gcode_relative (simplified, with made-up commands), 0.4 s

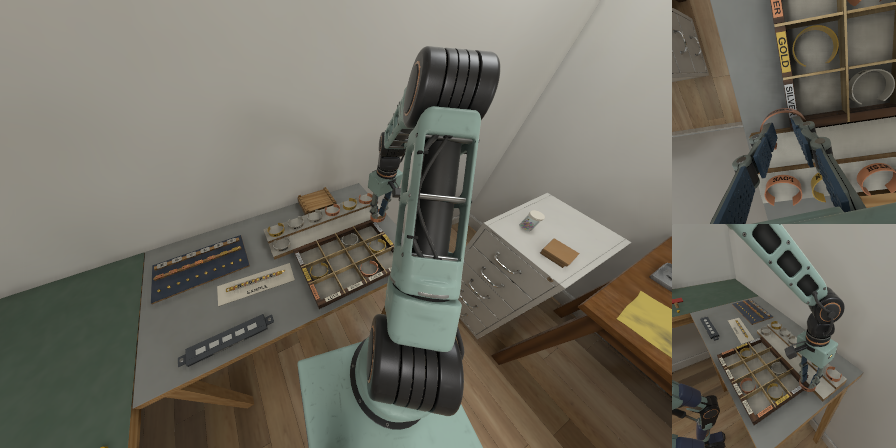R 524 -198 73, 0 -1 -100, -29 96 -1, 33. Camera -5 114 683, 64 -17 -75, -26 -96 0

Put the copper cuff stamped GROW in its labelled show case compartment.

G91 G1 X-90.4 Y15.3 Z-1.3 A0.0 B0.2 C-3.5 S33.4
